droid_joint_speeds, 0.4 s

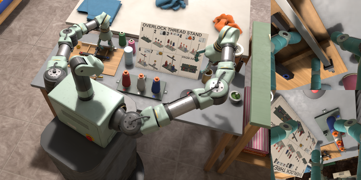R joints 111 43 -98 63 -105 122 20, 568 -312 304, -5 29 -96, -78 59 22, 67, tips 0 -41 147, 36 21 147, -36 21 147. L joints 77 38 -83 52 -128 100 1, 618 379 31, 0 0 -100, 95 31 0, 56, tips 0 36 146, 31 -18 146, -31 -18 146. Torso joints 286. Base. Camera -373 -507 1321, 49 32 -81, 54 -84 -1

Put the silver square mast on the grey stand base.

[0.00, 0.00, 0.00, 0.00, 0.00, 0.00, 0.00, 0.53, 0.000, 0.000, 0.000, 0.000, 0.000, 0.000, 0.000, 0.000, 0.000, 0.00, 0.00, 0.00, -0.01, 0.00, 0.00, 0.00, 0.79, 0.000, -0.055, -0.001, -0.020, 0.012, 0.003, 0.023, 0.014, 0.000, 0.000, 0.000, 0.000, 0.000]
